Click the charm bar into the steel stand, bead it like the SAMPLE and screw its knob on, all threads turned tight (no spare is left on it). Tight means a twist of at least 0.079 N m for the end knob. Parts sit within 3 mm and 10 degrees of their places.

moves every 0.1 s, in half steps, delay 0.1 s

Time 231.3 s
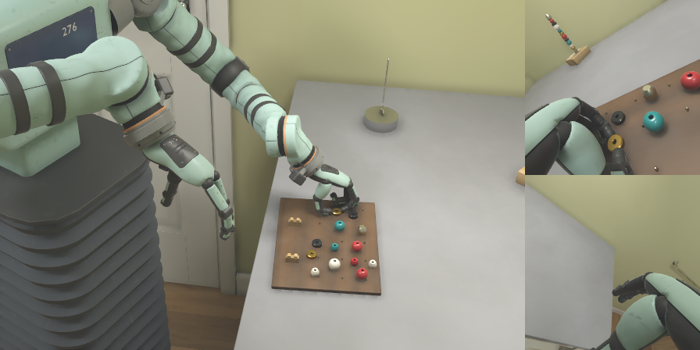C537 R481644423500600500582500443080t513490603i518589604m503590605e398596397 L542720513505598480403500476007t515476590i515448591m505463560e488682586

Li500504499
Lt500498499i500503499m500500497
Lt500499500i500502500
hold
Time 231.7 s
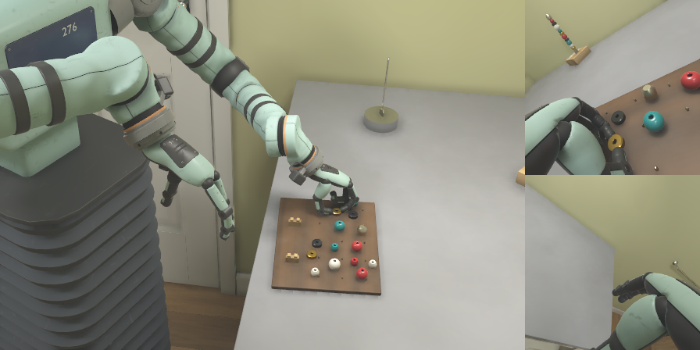C537 R481644423500600500582500443080t513490603i518589604m503590605e398596397 L542720513505598480403500476007t515475590i515448592m505463556e488682586

Lm500500501
Li501503498m500500501
L500482502t500498499i501504498
L501464506m500499499
L508450524500504502500t500499499i500503499
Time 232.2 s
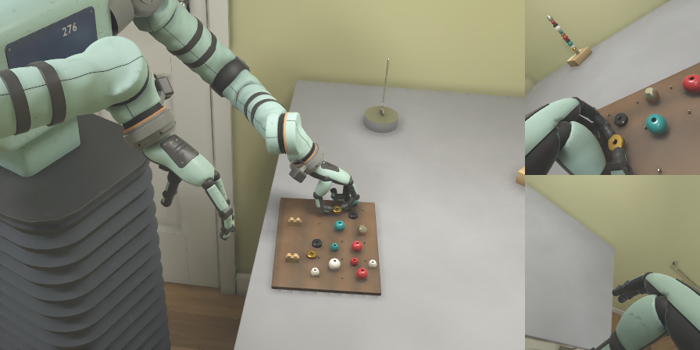C537 R482644423500600500582500443080t513490603i518589604m503590605e398596397 L542716514505598480403500476007t515475590i515448591m505463556e489682586

L517444547500508502500i500502499
L526448567500510500500m500501501e514456565
L534452580500512500500
L535452585500514500500i501503499
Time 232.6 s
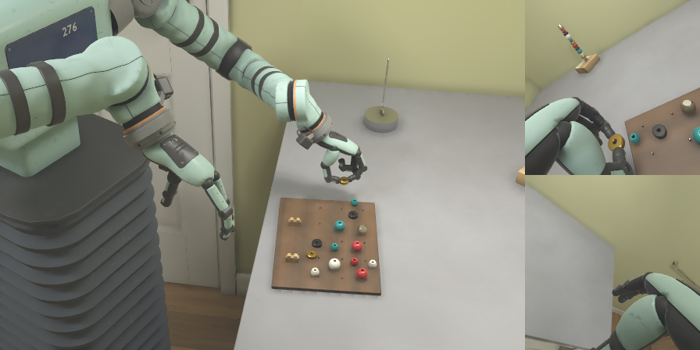C537 R482644423500600500582500443080t513490603i518589604m503590605e398596397 L548705527503598479401499484007t515475590i515448591m505463556e491673600

L533452584500514500500t500498499i501504499m500500499
L533454584500512500500
L535454585500512500500t500497499i501505498m500499498
L533452582500512500500
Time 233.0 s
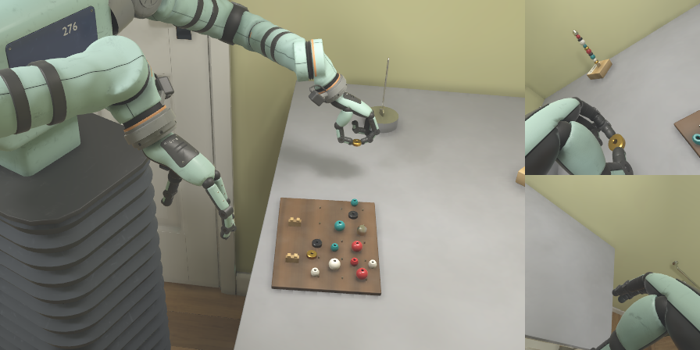C537 R482644423500600500582500443080t513490603i518589604m503590605e398596397 L556695546501598479400499494007t515475590i515448592m505463555e489659616

L533452582500512500500t500496499i501506498m500499498
L533454584502514500500
L533454582502514498500
L533454582500512498500
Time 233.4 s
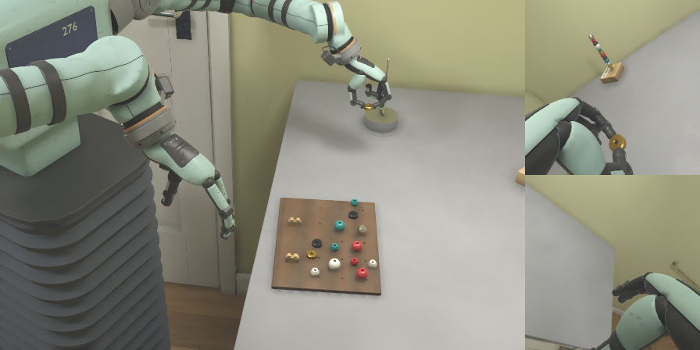C537 R482644424500600500582500443080t513490603i518589604m503590605e398596397 L564685565499598479400500505007t515476591i516450592m505462554e486646625

L533454582500512500500
L534458580500512500500e496478510
L532464580502512500500e497492504
L530476580502510500500t501495497i500504498m500500499
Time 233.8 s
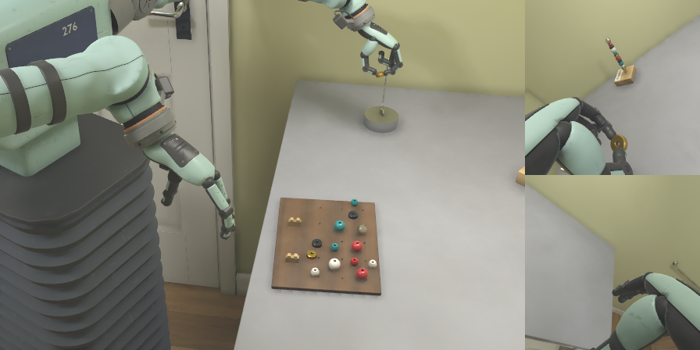C537 R482644424500600500582500443080t513490603i518589604m503590605e398596397 L571677583496598479401499514007t515476591i516450592m505462553e484641628

L529486574502508500500
L521494558502506498500
L514498539500504498500
L505500519
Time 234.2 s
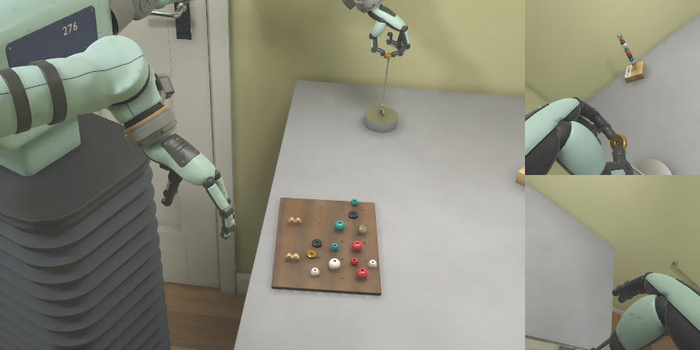C537 R482644424500600500582500443080t513490603i518589604m503590605e398596397 L577676596496598479402500519006t516475590i515449592m505462553e485641628

hold
Lt500497498i501504498
Lt499498499i500502499m500500501
Lm500501503
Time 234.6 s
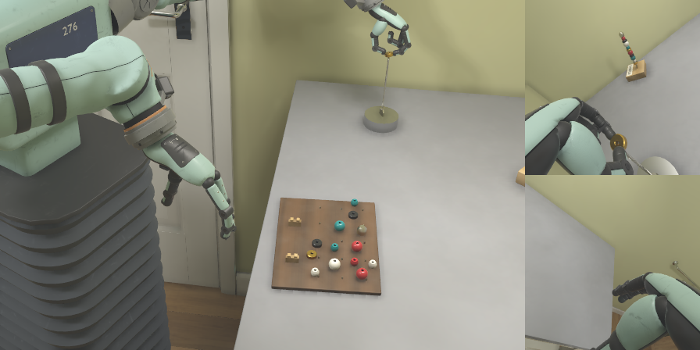C537 R482644423500600500582500443080t513490603i518589604m503590605e398596397 L577676597496598479402500519007t516475590i515449592m505462553e485642627

hold
L498498502500502500500m500501503
L497502504
L497506504
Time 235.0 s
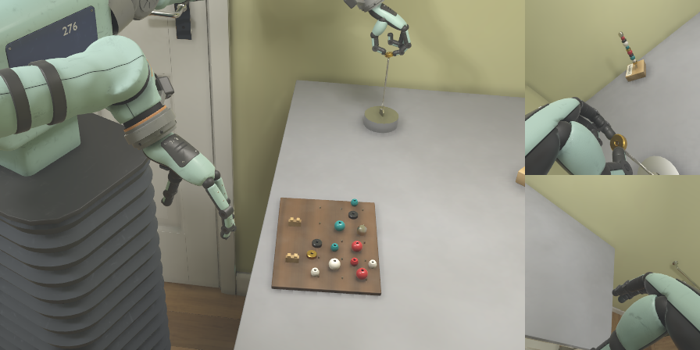C537 R482644424500600500582500443080t513490603i518589604m503590605e398596397 L577676598495598479402500520006t515475590i515449592m505463556e485642627

L498508502
L496506499
hold
hold
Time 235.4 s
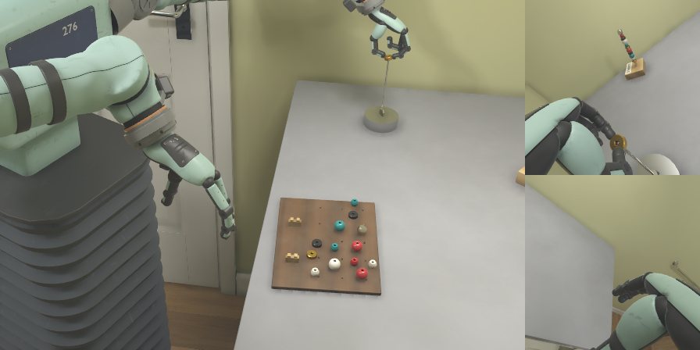C537 R482644424500600500582500443080t513490603i518589604m503590605e398596397 L577679598495598479402500520006t515475590i515449592m505463556e485643627

hold
hold
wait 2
L496496497
hold
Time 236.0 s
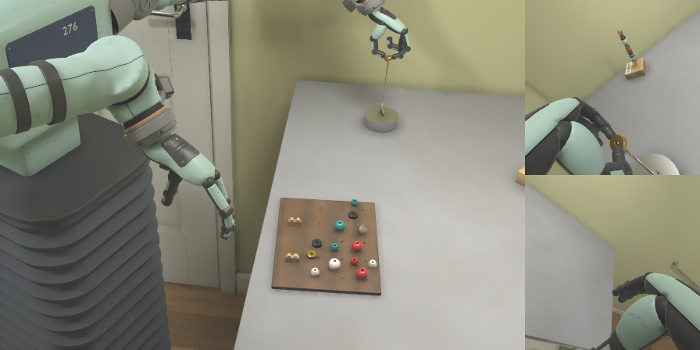C537 R482644424500600500582500443080t513490603i518589604m503590605e398596397 L577679598495598479402500520006t515475590i515449592m505463556e485643627

hold
L496504499492500501500
L496514501483500503500
L498524502475500504500
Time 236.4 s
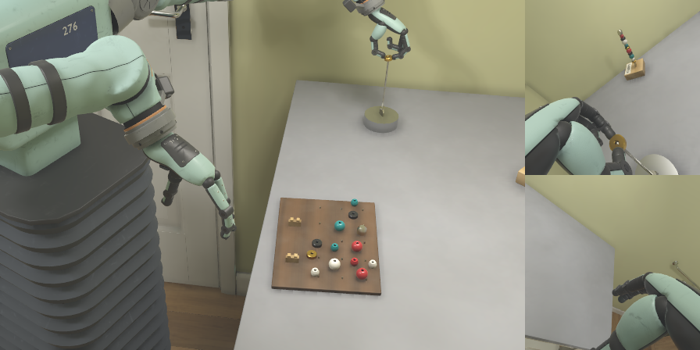C537 R482644424500600500582500443080t513490603i518589604m503590605e398596397 L577679598495597475402500520006t515475590i515448592m505463556e485645626

L498532502473500506500
L498546502479500505500t501498499i501505498
L498558500486500502500m500499499
L496564499t500497499m500499498
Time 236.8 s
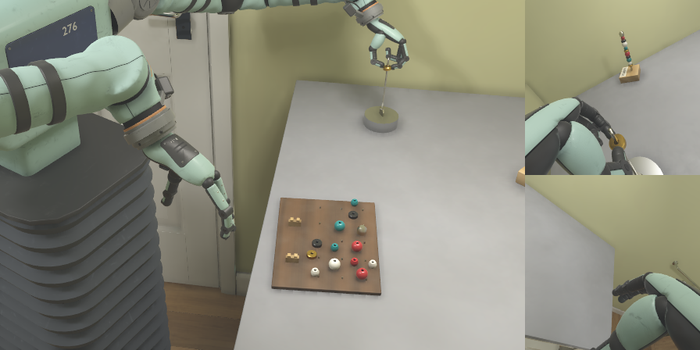C537 R482644424500600500582500443080t513490603i518589604m503590605e398596397 L577687598491591460402499520006t515475590i515448592m505463556e486651623

L496564499i501506497
L496564499m500500498
L496560497m500500498
L496546499
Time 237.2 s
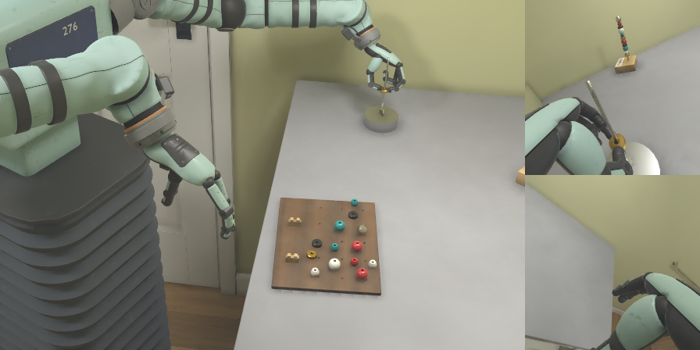C537 R482644424500600500582500443080t513490603i518589604m503590605e398596397 L577703598491590457402500520006t515475590i515448592m505463554e486660617

L496528499
L496512499
hold
L496500499
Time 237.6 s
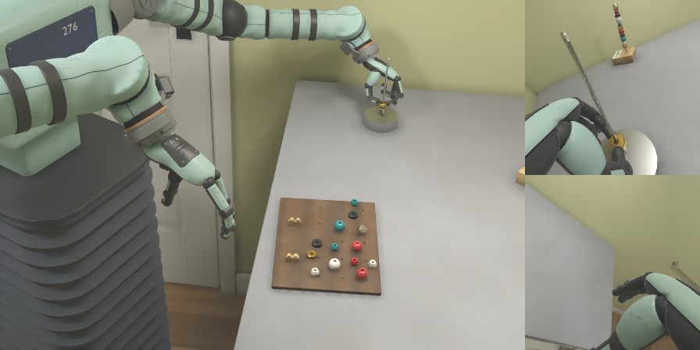C537 R482644424500600500582500443080t513490603i518589604m503590605e398596397 L577709598491590457402500520006t515475590i515448592m505462553e487662616

hold
Li501504498
L498496500t500499500i500502500
Lt500501500i500499500
L496494499t500502500
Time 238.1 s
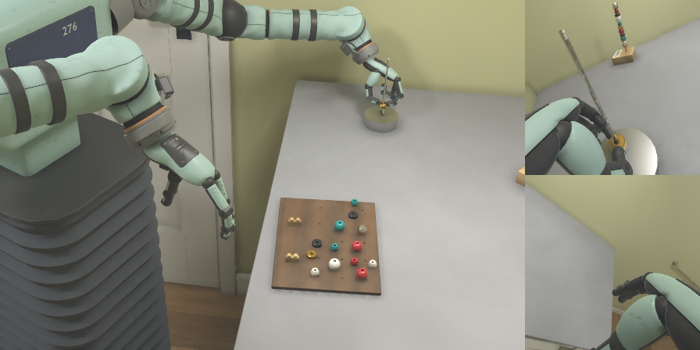C537 R482644424500600500582500443080t513490603i518589604m503590605e398596397 L577709598491590457402500520007t515475590i515448592m505462553e487662616

L496490499t500503501i500498500
L498474502t500503500i500498500
L497452504t499503500i499496500
L499424506i499495500m500501503
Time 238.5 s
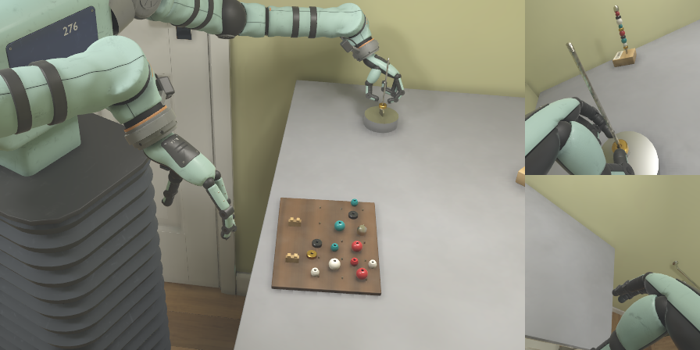C537 R482644424500600500582500443080t513490603i518589604m503590605e398596397 L577704598491590457402500520012t515478590i515445592m505462553e486660618

L498404510m500500505
L498396510i500498499m500500505
L499394506i500500499m500500505
L494402489m500500504
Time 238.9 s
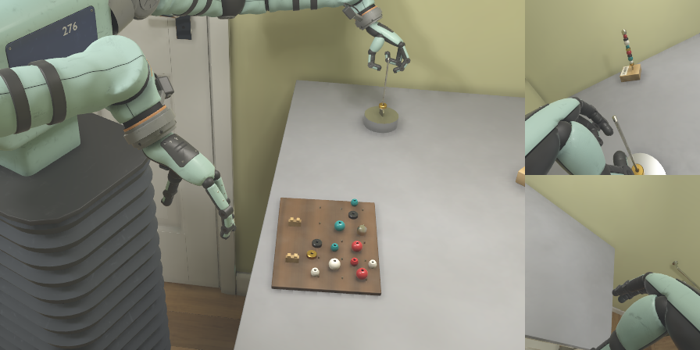C537 R482644424500600500582500443080t513490603i518589604m503590605e398596397 L578685600491590457402500520014t514479590i514441592m505463558e486652623

L485416465m500500504
L476442435498504500500
L468470412498508502500
L465496403500518502500
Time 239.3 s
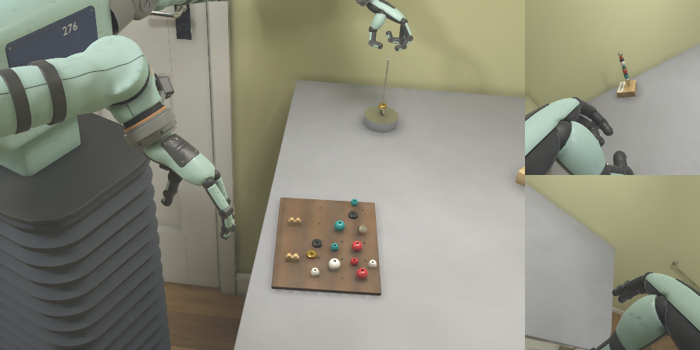C537 R482644424500600500582500443080t513490603i518589604m503590605e398596397 L573670587490590458403500523014t514479590i514442591m505463562e485643627

L467514403500528500500
L469526406498534500500
L468530408498536500500
L468530410498538500500
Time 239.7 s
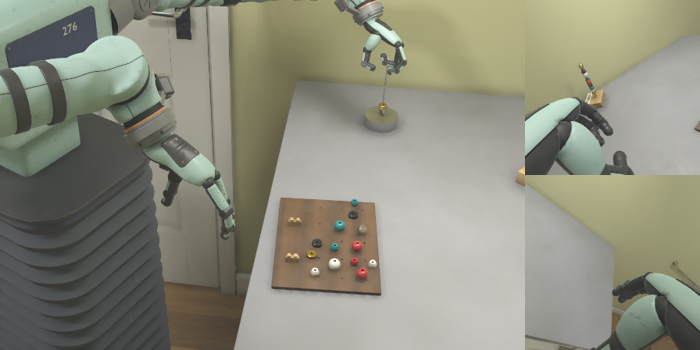C537 R482644424500600500582500443080t513490603i518589604m503590605e398596397 L567674568481590461409499542014t514479590i514442591m505463562e487646625

L466530409498538500500e527538460
L466530407498536500500e528540454
L469530406498536498500
L468530408500536498500
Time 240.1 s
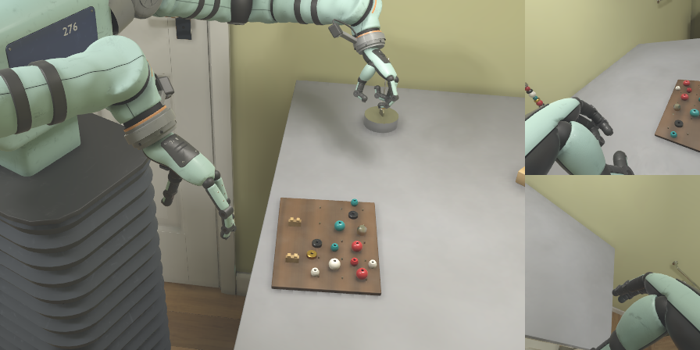C537 R482643424500600500582500443080t513490603i518589604m503590605e398596397 L559683546470590468427500568014t514479590i514442591m505463562e494655614

L466530409500536500500
L466528407498536500500
L468528408498536500500
L468528410500536498500
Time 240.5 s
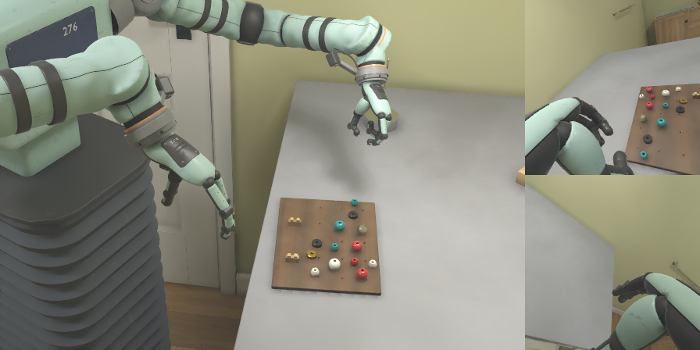C537 R482644424500600500582500443080t513490603i518589604m503590605e398596397 L553689528463590476446500584014t514479590i514442591m505463562e499659604

L466528409500536498500
L466530409500534500500
L466530407500534500500
L466528409500534498500
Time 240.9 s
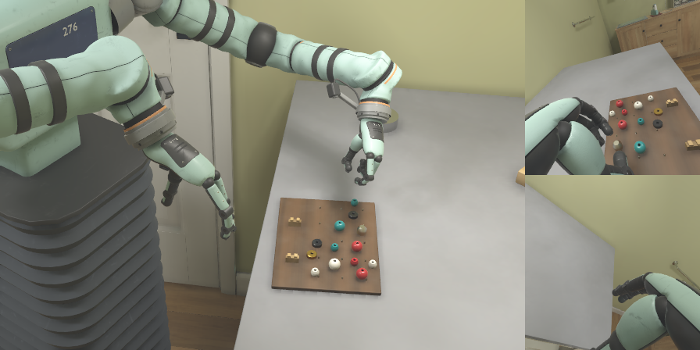C537 R482644423500600500582500443080t513490603i518589604m503590605e398596397 L546697508458590487471500596014t514479590i514442591m505463562e505664587

L468528410500536498500
L468528410500536498500
L466528409498534498500
L468528410498534498500
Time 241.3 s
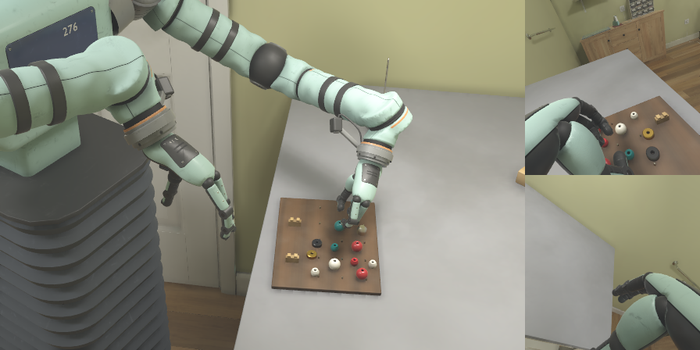C537 R482644423500600500582500443080t513490603i518589604m503590605e398596397 L538705485457590501502500600014t514479590i514442591m505463562e508664560

L469528414500532498500
L473522429500526498500
L478514448500520498500
L488504474500510498500
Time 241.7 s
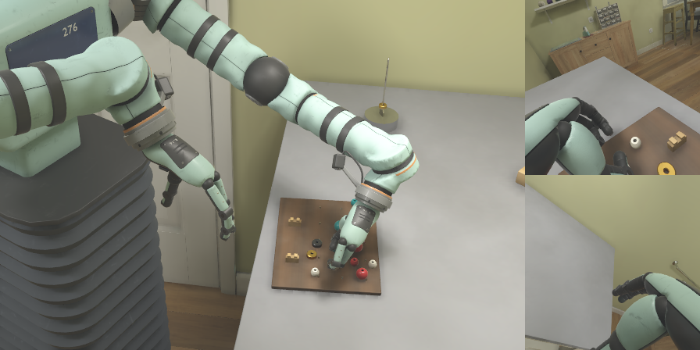C537 R482644423500600500582500443080t513490603i518589604m503590605e398596397 L532711469458590510523500597014t514479590i514442591m505463562e506657535

L495498495
hold
hold
hold
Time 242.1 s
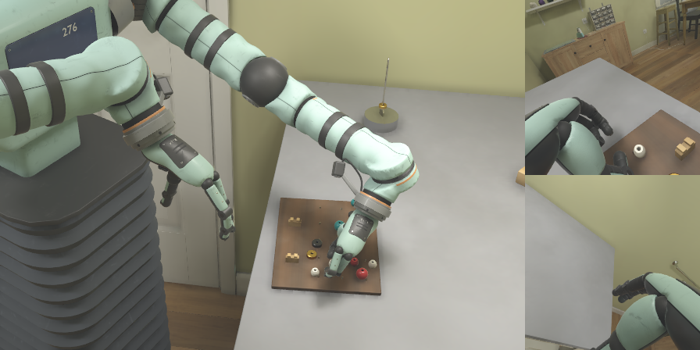C537 R481644423500600500582500443080t513490603i518589604m503590605e398596397 L532711468458590510524500597014t514479590i514442591m505463562e506656533

hold
L497496504
L497496506
hold
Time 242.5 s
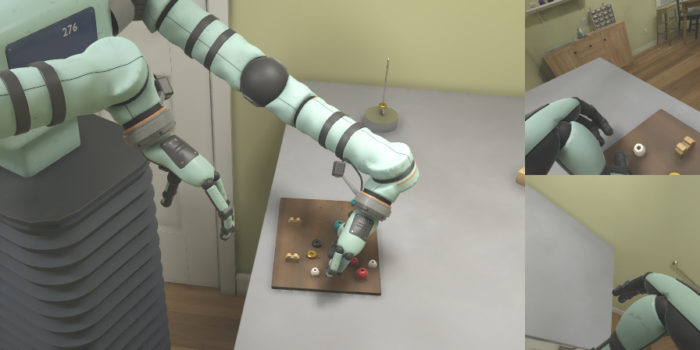C537 R481644423500600500582500443080t513490603i518589604m503590605e398596397 L532711468459590510524500597014t514479590i514442591m505463562e506656533

hold
hold
L497496504
L491500505500504500500
L479508507500510498500
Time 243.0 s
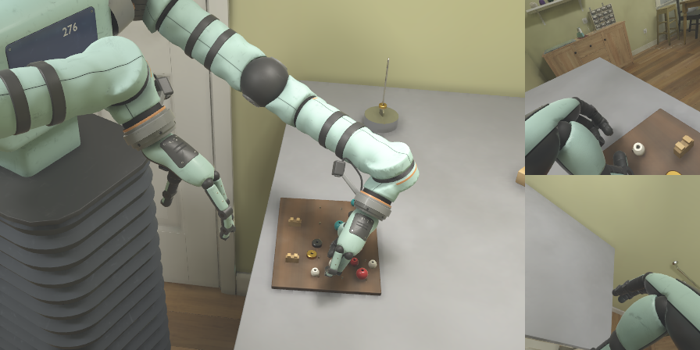C537 R482644423500600500582500443080t513490603i518589604m503590605e398596397 L532711469459590510524500597014t514479590i514442591m505463562e506656533

L472518508500512498500
L472524508500512500500
L479524507500508500500
L487522506
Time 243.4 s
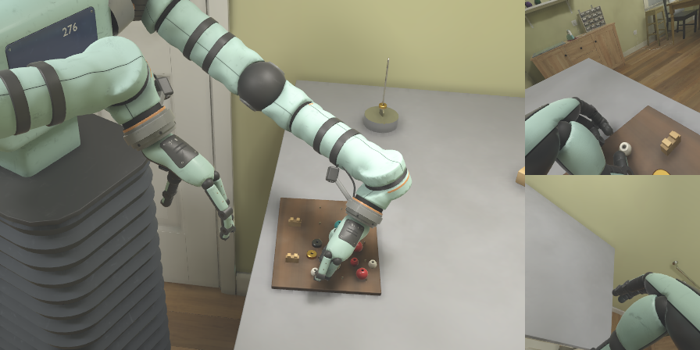C537 R481644423500600500582500443080t513490603i518589604m503590605e398596397 L527716470460591514533500595014t514479590i514442591m505463562e504659533

L493514505
L495504503
hold
Lt500500501
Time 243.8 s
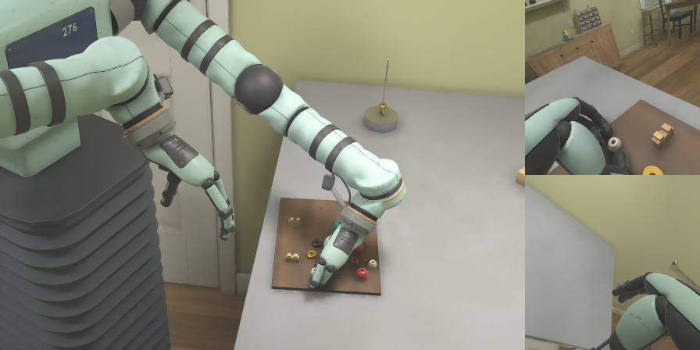C537 R481644423500600500582500443080t513490603i518589604m503590605e398596397 L526719470460591514533500594014t514479590i514442591m505463562e503660532

hold
Lt500495501i500504501
L498498502t500495500
Li500505500
Li501505500
L497498504i501505500
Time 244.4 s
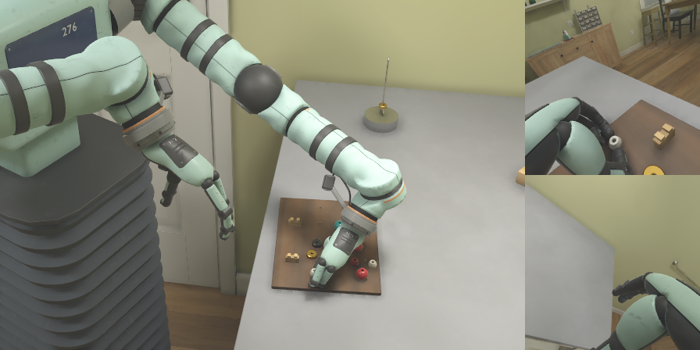C537 R481644423500600500582500443080t513490603i518589604m503590605e398596397 L527720470460591514533500594008t515475590i515446591m505463562e503659532

Lt500498500i501505500
Lt500498500i500503500
Lt500500499i500501499
Lt500498498i500503498m500500497
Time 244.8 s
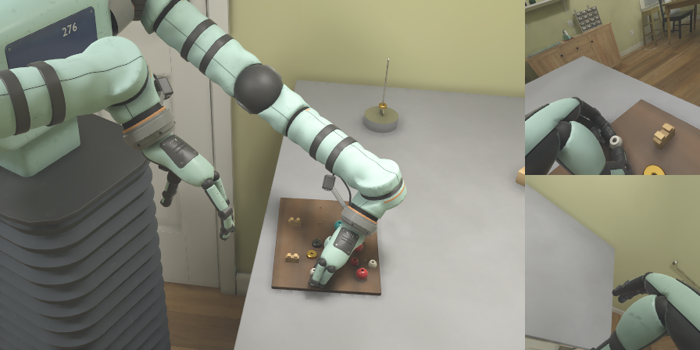C537 R481644423500600500582500443080t513490603i518589604m503590605e398596397 L527720470460591514533500594005t515474590i515450592m505463562e503659532

Lt500497498
Lt500497499
Lt500499500i500502500m500500497
hold
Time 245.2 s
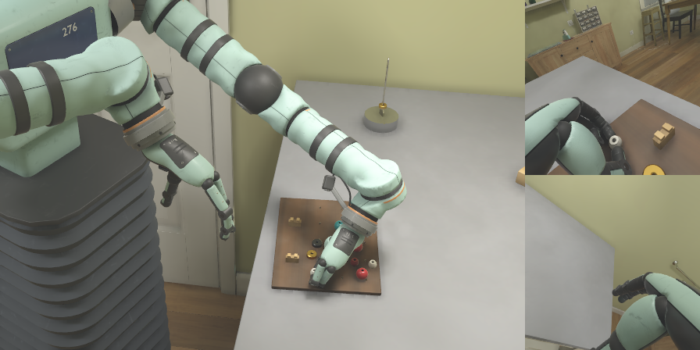C537 R481644423500600500582500443080t513490603i518589604m503590605e398596397 L527720470460591514533500594004t515474590i515450591m505463559e503659532

Lm500500497
Lm500500499
Lt500498499m500500499
Li500503499
Lt500497499i501503499m500500498
Li501504498
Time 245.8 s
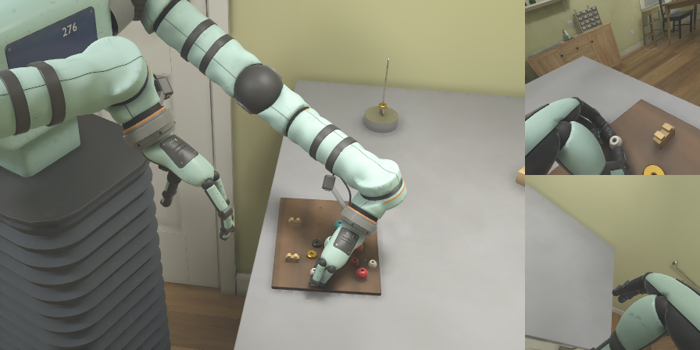C537 R481644423500600500582500443080t513490603i518589604m503590605e398596397 L527720470460591514533500594004t515474590i515451591m505463556e503659532

Lt500496499m500500498
L497486504t500498499i500502499
L497468504t500499500i500501500m500500501
L505456521498494500500
